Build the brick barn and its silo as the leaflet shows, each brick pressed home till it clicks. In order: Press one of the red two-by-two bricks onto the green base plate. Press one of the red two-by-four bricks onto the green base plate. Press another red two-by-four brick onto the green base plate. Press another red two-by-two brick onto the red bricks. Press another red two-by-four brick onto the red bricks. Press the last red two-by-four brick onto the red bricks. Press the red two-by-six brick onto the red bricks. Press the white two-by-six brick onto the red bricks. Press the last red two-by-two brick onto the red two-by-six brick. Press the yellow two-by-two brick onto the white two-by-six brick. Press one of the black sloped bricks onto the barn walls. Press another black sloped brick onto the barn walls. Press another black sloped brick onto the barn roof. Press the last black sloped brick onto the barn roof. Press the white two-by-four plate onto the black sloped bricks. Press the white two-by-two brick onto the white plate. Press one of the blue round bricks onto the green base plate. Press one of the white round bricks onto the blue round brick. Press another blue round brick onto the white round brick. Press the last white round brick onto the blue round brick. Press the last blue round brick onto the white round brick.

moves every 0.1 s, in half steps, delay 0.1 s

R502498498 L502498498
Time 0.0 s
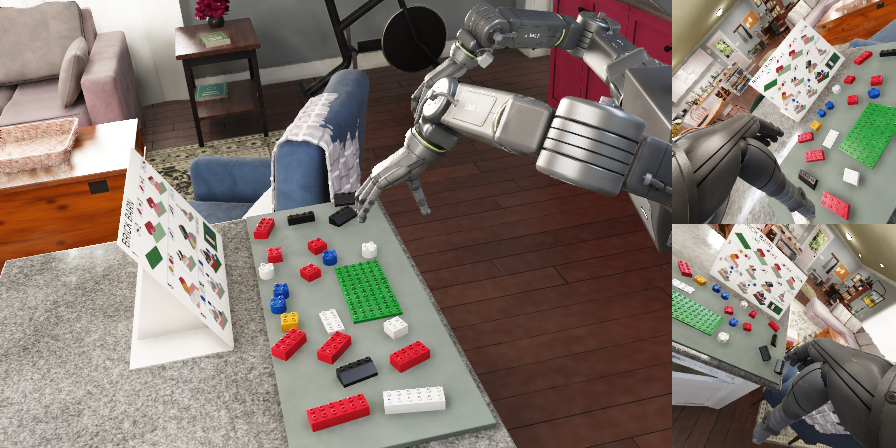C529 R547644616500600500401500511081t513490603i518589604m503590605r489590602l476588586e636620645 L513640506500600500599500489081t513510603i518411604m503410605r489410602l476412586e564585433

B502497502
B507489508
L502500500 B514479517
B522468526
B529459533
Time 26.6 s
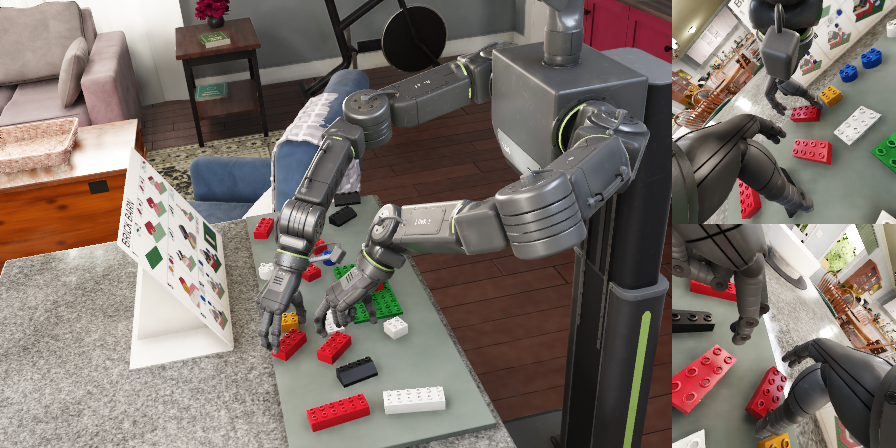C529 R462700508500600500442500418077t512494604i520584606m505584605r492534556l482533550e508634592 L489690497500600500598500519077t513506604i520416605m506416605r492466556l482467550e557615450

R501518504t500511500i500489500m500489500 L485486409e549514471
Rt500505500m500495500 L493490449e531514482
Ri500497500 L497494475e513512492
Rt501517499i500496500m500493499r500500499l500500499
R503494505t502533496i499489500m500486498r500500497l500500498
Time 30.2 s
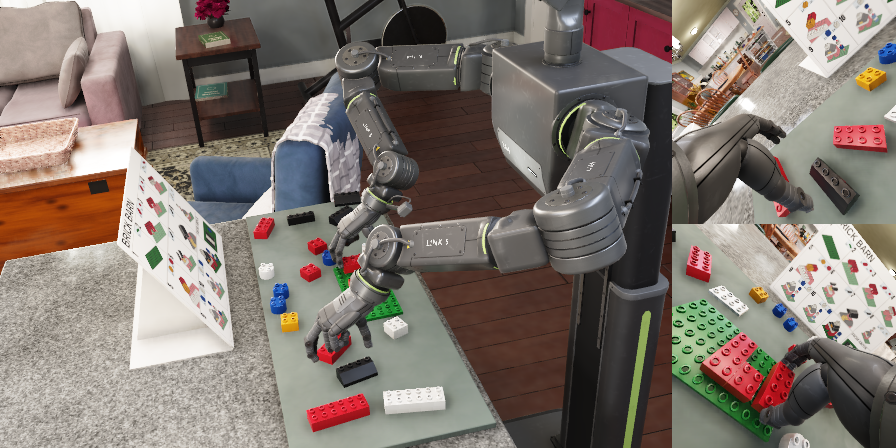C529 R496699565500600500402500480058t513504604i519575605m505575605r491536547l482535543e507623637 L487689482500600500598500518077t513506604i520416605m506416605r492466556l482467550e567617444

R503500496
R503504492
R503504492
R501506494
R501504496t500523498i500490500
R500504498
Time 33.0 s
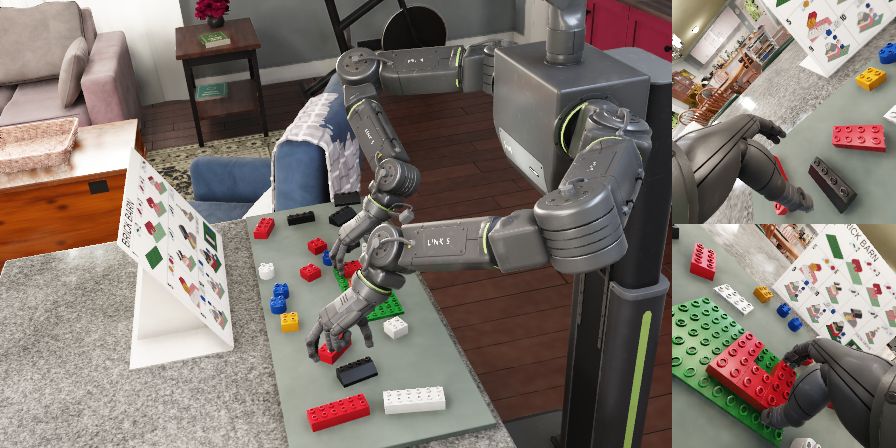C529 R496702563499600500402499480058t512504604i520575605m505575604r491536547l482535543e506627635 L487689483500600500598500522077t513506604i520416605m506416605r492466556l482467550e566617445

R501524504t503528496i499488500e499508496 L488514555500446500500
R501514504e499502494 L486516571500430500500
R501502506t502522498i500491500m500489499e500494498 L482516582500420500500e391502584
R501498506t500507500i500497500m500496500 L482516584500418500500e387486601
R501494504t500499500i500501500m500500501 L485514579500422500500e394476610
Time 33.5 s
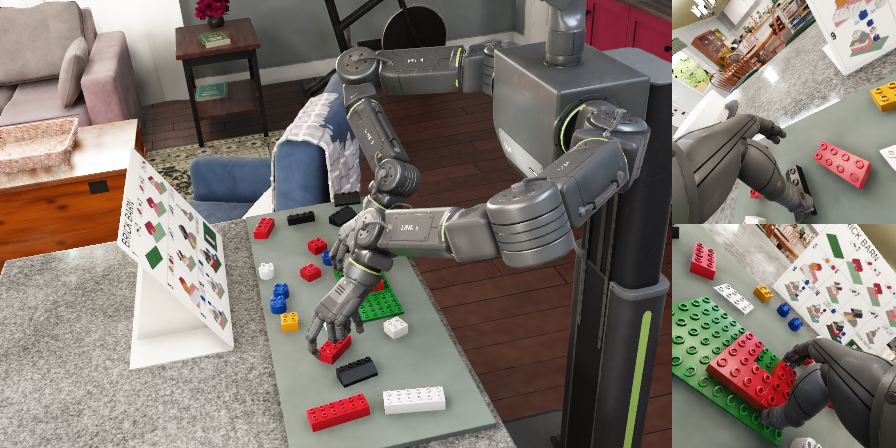C529 R496702563500600500402500480059t512504604i520575605m505576604r491536547l482535543e506626635 L484692495500600501579499561077t513506604i520416605m506416605r492466556l482467550e549619456

R501494504t499499500m500501500 L489512563498438500500e415472601
R502490502t499498500i500502500m500502500 L495510548498454502500e440478578
R500474502500498500500t500498500i500502500m500502500 L500508528498472502500e462484555
R494458501500494500500t500494500i500505500m500505500r500499501l500499501 Le482490528
R467456501500480500500t501493500i500506500m500506500r500498503
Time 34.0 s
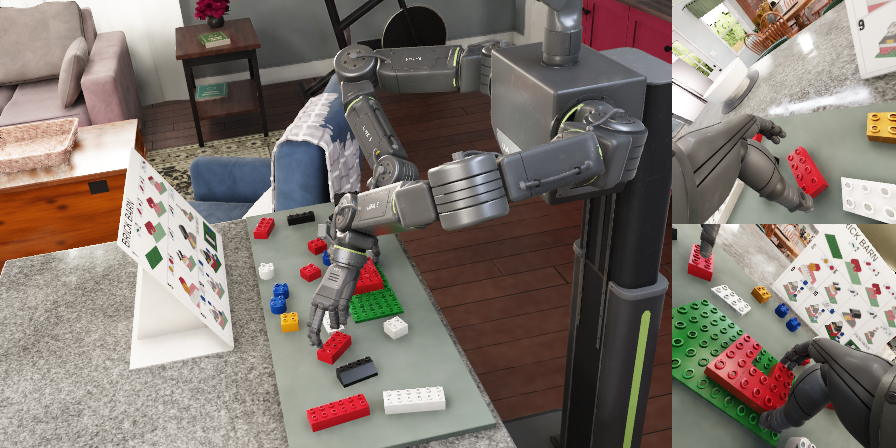C529 R495700564500600500402500480065t511501604i520578605m505578605r491536547l482535543e506624636 L482695504500600500557500582077t513506604i520416605m506416605r492466556l482467550e538615469

R435466505500466500500t501506500i500496500m500496500r500498508l501498507 L502500500
R398480508500448500500t501513500i500488500m500488500e516466543
R377490511500438500500t501513500i500488500m500487500e514468532
R385494510498442502500t500506500i500498500m500497500e509472520
R410494509498454502500t501519498i499492500m500491499r500501499l500500499
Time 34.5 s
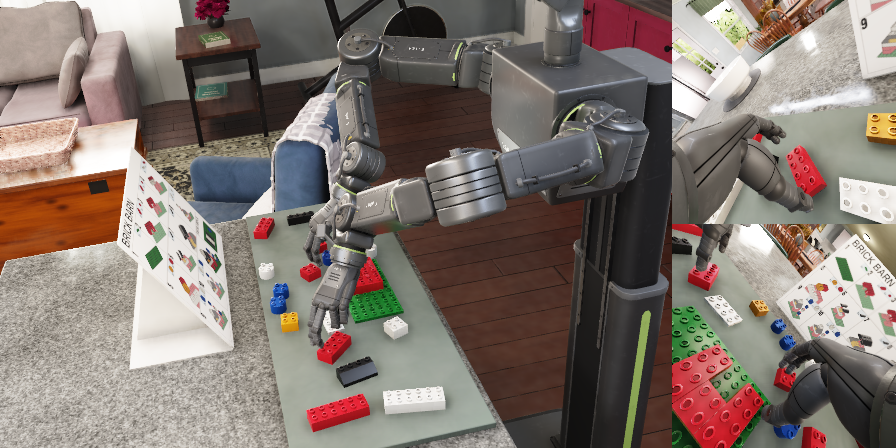C529 R478695565501600501413502450049t513509604i520571605m505570605r491533555l482533550e509617643 L482695504500600500556500583077t513506604i520416605m506416605r492466556l482467550e537614471

R447494507497472504500t500504500i500498500m500498500r500500501l500500501
R473496502t501514498i500491499m500492499r500500499l500500499
R492498501498494502500t499492501i500501500m500502501r500500501l500500501
Ri500502500
hold
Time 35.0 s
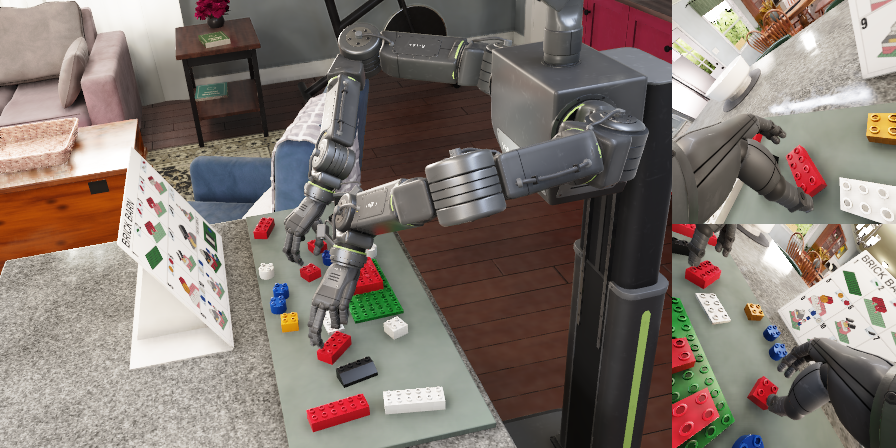C529 R471695566500600500420500440040t512514604i520567605m505567605r491534555l482533550e509615643 L482695504500600500556500583077t513506604i520416605m506416605r492466556l482467550e537614471

R502500500500500500500t500496500
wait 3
L502498498
R504500499
hold
L502500498
hold
hold
R502516500
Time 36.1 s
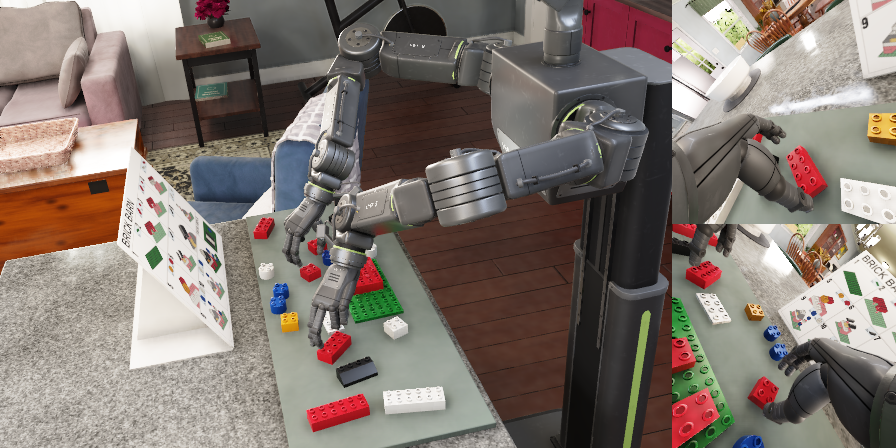C529 R471695565500600500420500440045t512511604i520568605m505568605r491534556l482533550e509615643 L482695504500600500556500583077t513506604i520416605m506416605r492466556l482467550e537614471

R502534500
R504546499
R504546499t500503500i500497500m500497500
R504532501t500509500i500492500m500491500
R502518500t500503500i500496500m500496500
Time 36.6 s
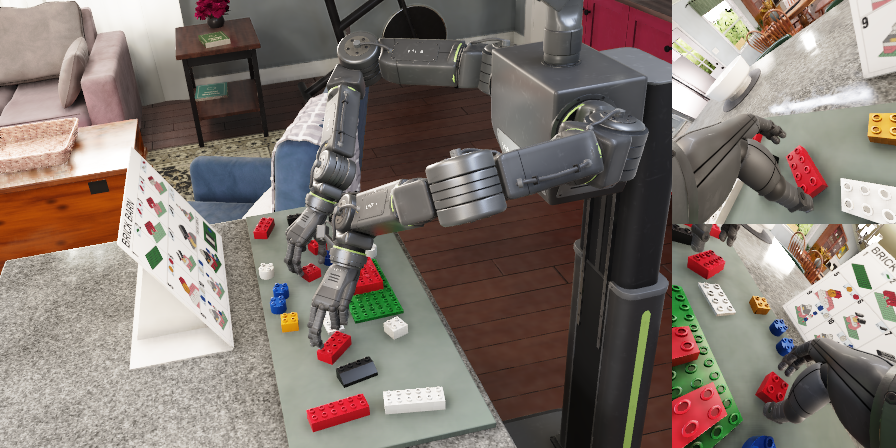C529 R471702565500600500420500440042t512512604i520566605m505566605r491534556l482533550e508619642 L482695504500600500556500583077t513506604i520416605m506416605r492466556l482467550e537614471

Rt501512498i500495499m500495498r500500499l500500499
Rt500501500i500498500m500497500r501500500l501500500
Rt500503500i500496500m500496500
Rt500507499m500497499
Rt502525492i499490497m499491496r500500498l500500498
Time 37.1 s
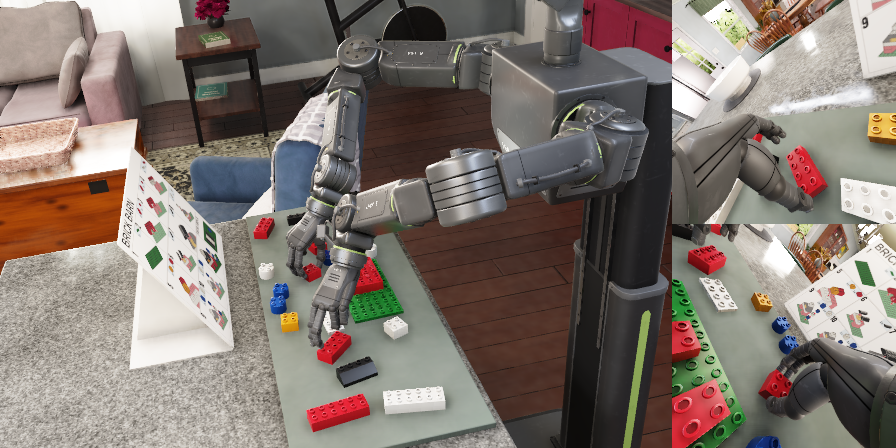C529 R471703565500600500420500440029t513518604i520560605m505560605r492534555l483533550e508621642 L482695504500600500556500583077t513506604i520416605m506416605r492466556l482467550e537614471

Rt504538483i498483494m499484493
Rt505537482i498481494m499482493r499500497
R504494501t505537482i498479494m499480492l501500498
R512474498500504500500r500500498
R527450494500510500500t504534485i498481494m500482493r500500498l501500498e503470505
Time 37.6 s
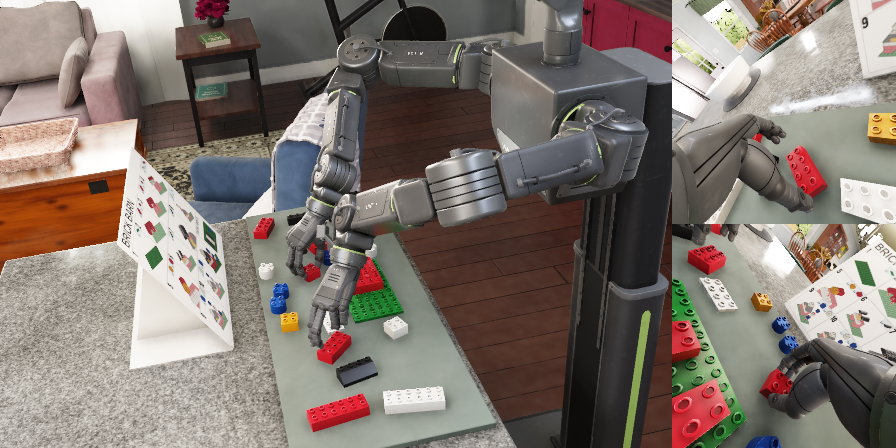C529 R471703565500600500420500440025t513522604i520560605m504559605r492534552l483533547e508621642 L482695504500600500556500583077t513506604i520416605m506416605r492466556l482467550e537614471

R563438483500524500500t504530487i498484495m501485494r500500498l500500498e502470500
R601438474500540500500t503526490i499486496m501487495r500500498l500500498e496476483
R632456466502552500500t502523492i499488497m500489496r500500498l500500498e486494456
R645474462502558500500t502521493i499489497m500490497r500500498e478500428
R626488467500550500500t502520494i499490497r500501498l500501499e478492412
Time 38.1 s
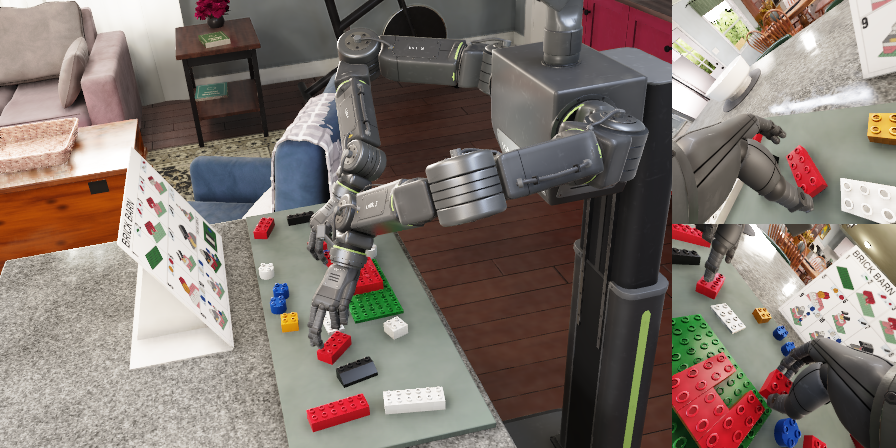C529 R489693560500600500408500462026t513521604i519560605m505559605r492533549l482533544e507617638 L482695504500600500556500583077t513506604i520416605m506416605r492466556l482467550e537614471

R596496475500540502500t501519494m500491497e482482415
R559504486t501518495i499491498l500501499e489478434
R531512494t502520494i499490498r500501499e494484455
R514512498t502523492i499489497m499489496l500501499e497492475
R506510501t502525492i499488497m499488496e497494490
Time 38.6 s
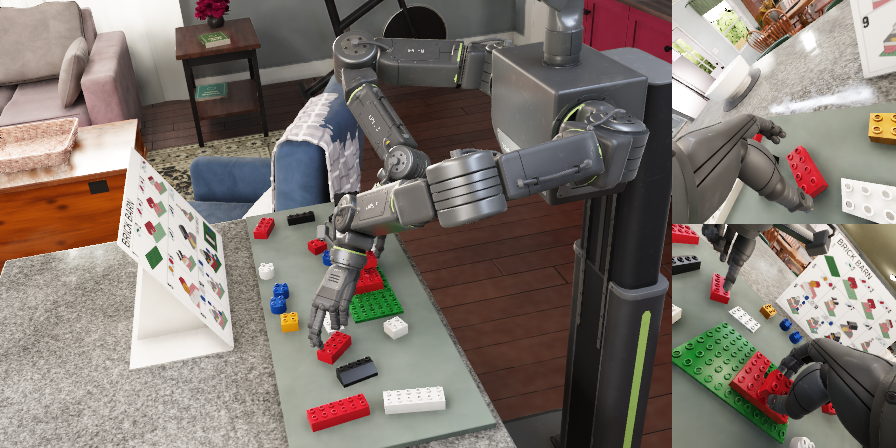C529 R501694557499600500402499478026t513521604i520560605m505559605r492535547l482534543e505614626 L482695503500600500556500583077t513506604i520416605m506416605r492466556l482467550e537614471

Rt503526490i499487496m500487495r499501499e499498496
Rt503528490i499486496m500486495
Rt503527490
Rm499487495
Rt503526491i498488497
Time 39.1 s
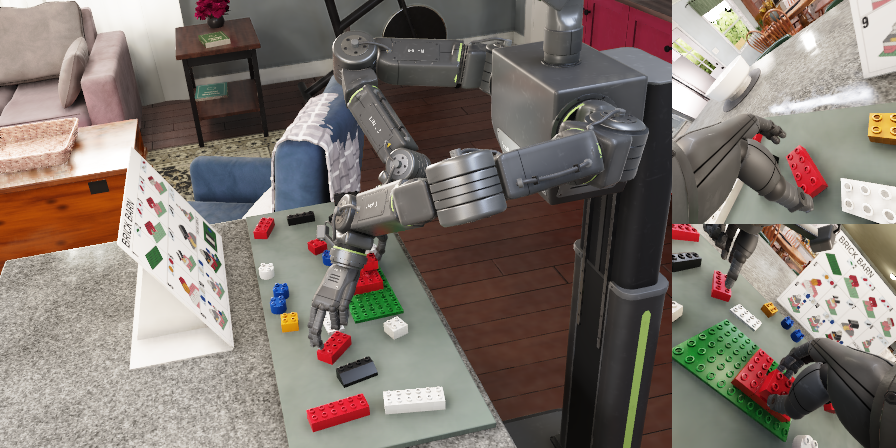C529 R501694557500600500402500478026t512521604i520559605m506559605r491536547l482535543e505614625 L482695504500600500556500583077t513506604i520416605m506416605r492466556l482467550e537614471

Rt503525492m499488496
Rt503523492i498489497m499489496
R502504500500502500500
R502508498
R502508498500506500500t502523492m500489496
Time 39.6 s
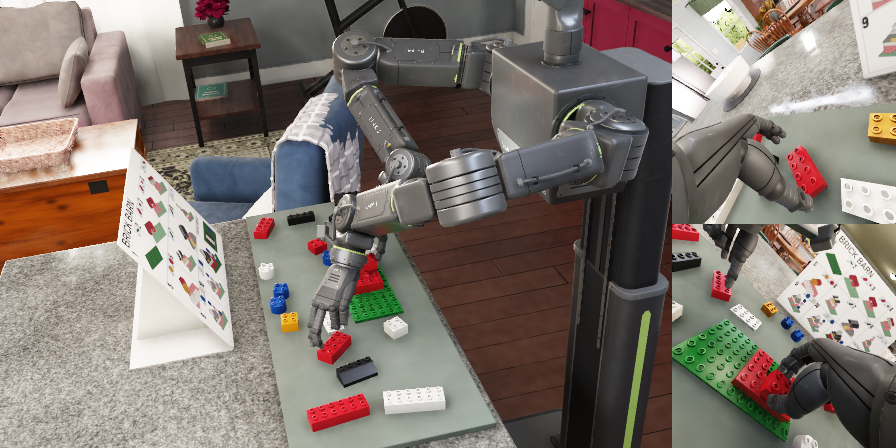C529 R501695557500600500402500479026t513521604i519560605m505559605r491536547l482535543e505615625 L482695504500600500556500583077t513506604i520416605m506416605r492466556l482467550e537614471

R500506500e500494484
R502504500500498500500e503480482
R502502498500490500500e501474492
R506500501500498500500e501486490
R503500505500510500500
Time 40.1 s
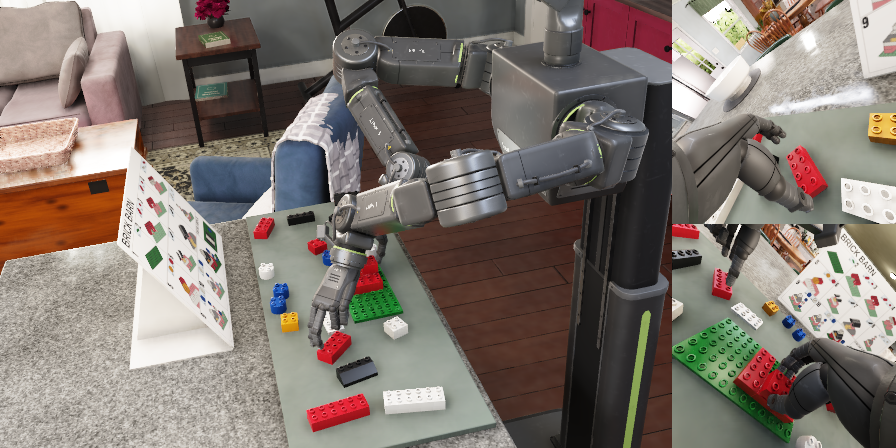C529 R501696557500600500402500478026t513521604i519560605m505559605r491536547l482535543e505613623 L482695504500600500556500583077t513506604i520416605m506416605r492466556l482467550e537614471

R501500504500504500500
R499500504500492500500
R498500500500498500500
R500500498500508500500
R502502498500506500500
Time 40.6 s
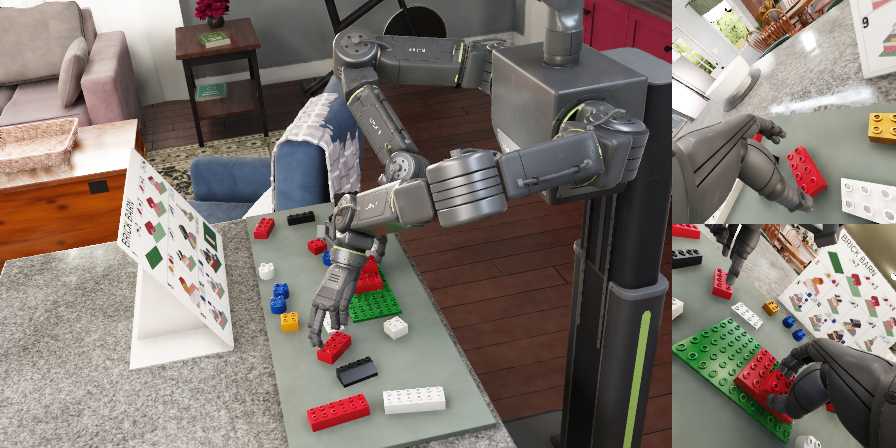C529 R501696557500600500402500480026t513521604i519560605m505559605r491536547l482535543e505612623 L482695504500600500556500583077t513506604i520416605m506416605r492466556l482467550e537614471

R504504501500496500500t502528489i499486496m500486495
R504510501t504536483i499481494m500482492
R504514503500498500500t504537482m499481492
R504518501t504538482i498479494m499480492
R502520500t504537482
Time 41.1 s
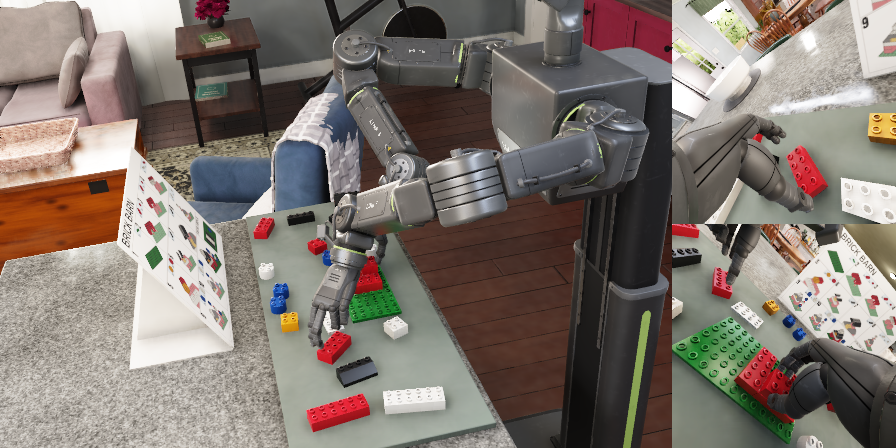C529 R501697557500600500402500479025t513521604i520559605m505559605r491536547l482535543e505613623 L483695504500600500556500583077t513506604i520416605m506416605r492466556l482467550e537614471

Rt504536483i497480494m499481492e499510490
R504516501t504535484i497482494m498482493
Rt504533486m499483494
hold
hold
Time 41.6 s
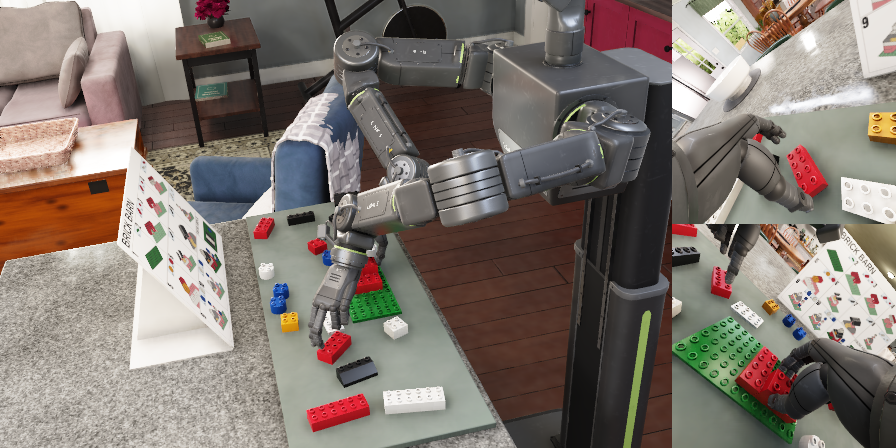C529 R501697557499600500402499480025t512521604i519559605m506559604r491536547l482535543e505613622 L483695504500600500556500583077t513506604i520416605m506416605r492466556l482467550e537614471

hold
R502508502 L502518500e495500507
R502502502t503526491i499487497m499487496 L502536498e487504518
R502500502t501509498i500495499m499495499 L500546498e485508522
R504498501t500499500i500501500m500501500 L500544500t500495500i500504500m500502500
R504498501t500499500 L502530500t500490500i500509500m500508500
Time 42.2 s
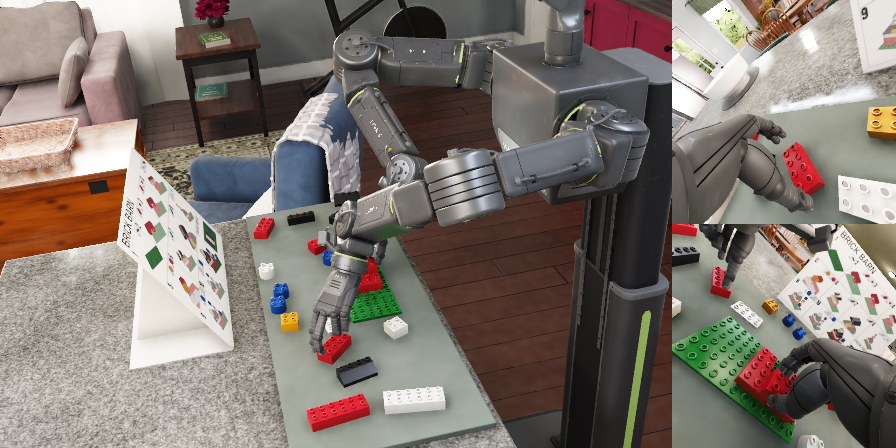C529 R501697557500600500402500480026t512520604i519559605m506559605r491536547l482535543e505613623 L483699503500600500556500583077t513506604i520416605m506416605r492466556l482467550e536615473

R504492503t500499500i499502500m501502500 L504516501500500500500t499493500i500511500m500511500
R499474506500498500500t500499500i500502500m500502500 Lt499494500i500506500m500505500
R490458513500492500500t500494500i500506500m500505500r500499501l500500501 Lt500498500i500501500m500505500
R469456536500480500500t500492500i501506500m500506500 Lt501482500i499507501m499505500r500500499l500500499
R443468561500466500500t500496500i501502500m499502500r500499505l500499503 L501498504t502469496i499514500m499512498r500500497l500500498
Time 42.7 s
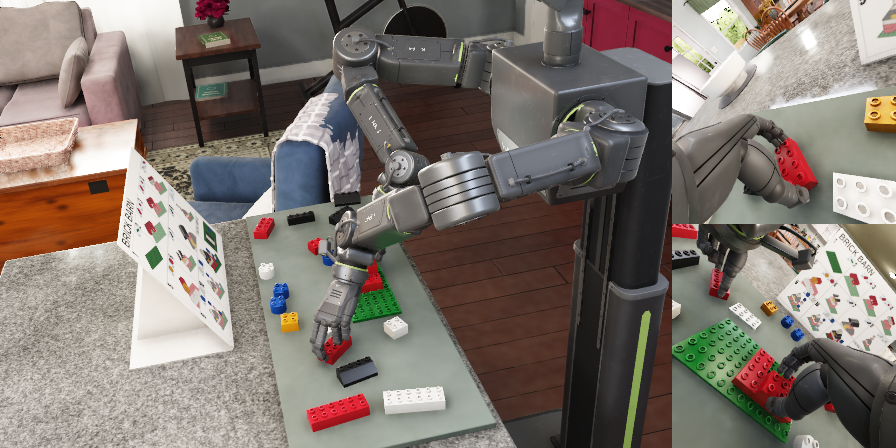C529 R501694557500600500402500479034t512517604i519564605m506563605r491535547l482535543e505611624 L483703503500600500556500583061t513498604i520425605m506424605r492466556l482467550e535616474

R417484587500452500500t500494500i501505500m499506500r500499504l501497504e542512657 L504482513500506500500t502463493i499518499m499516497
R396498608498442500500t500490500i500510500m499510500l501498505e560544678 L510466530500514500500t502466494l500500498e499466510
R384504621498434500500t500485500i500515500m500515500r500500504e571560672 L525456564500532500500t502469495i499517499m500515498r500500498l501500498e495448523
R381508629500432502500t500486500i500513500m500513500e570548637 L539454598500550500500t502472496i499515499m500513498r500500498e491444533
R386508623500434502500l500500501e556524591 L550460620500564500500t501476497i499513499m500511498r500500498l500500498e488454539
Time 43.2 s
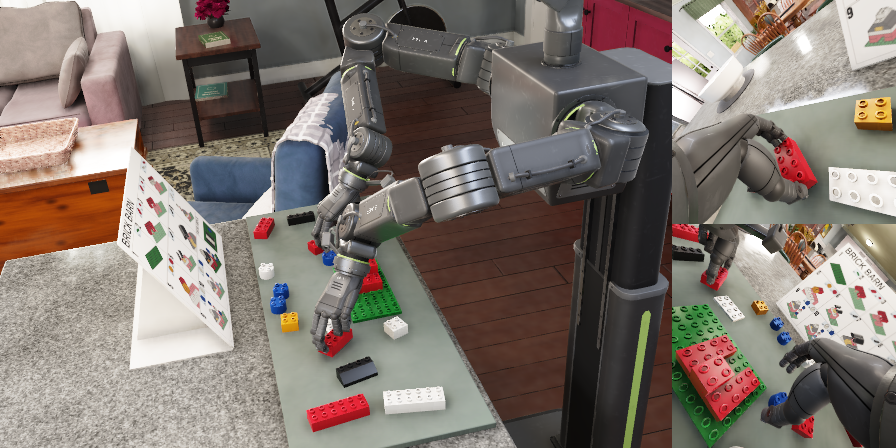C529 R483691575502600501416502446066t512500605i520579605m505579605r491534553l482532549e516614657 L484698509500600500564500577058t513495605i520425605m505425605r492466552l483467547e534610476

R391506614497438504500r500500502l500500501e535510551 L554466631500570500500t501478498i499512500m500510499r500500498l500500498e486468544
R392502606497440506500e524530534 L554472631500570500500t501480498i499511500m500509499r500500498e485472546
R390502604497442506500e513562522 L554472631500570498500t501482499i499510500r499500498l500500498e485476548
R390504606497440506500 L551472626500568498500t501483499m500508499r499500498
R392506608497438504500 L543474607502556498500t501482499r500499498l500499499e489492533
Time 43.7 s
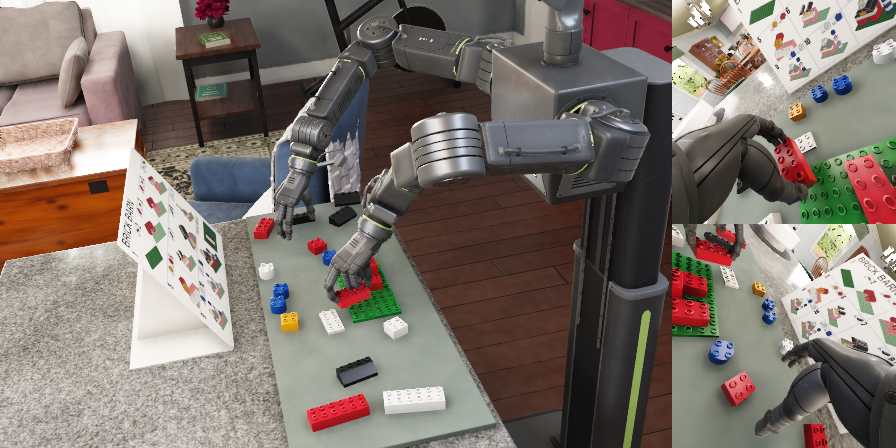C529 R461693598501600502444502417077t512494604i520584605m505584605r491534556l482532550e521622665 L494692534500600499591500541059t513496604i520425605m505425605r492466549l482467544e532604485

R401506601496438501500 L535486578502542500500t501479498i500511500m500509499l500499499e491502523
R422506580496448501500 L522504546502524500500t501476498i500513500m500511499r500499499
R446504555495462503500 L511520522r500499499l500499499
R471502530 L505526509
L503522507r500499499
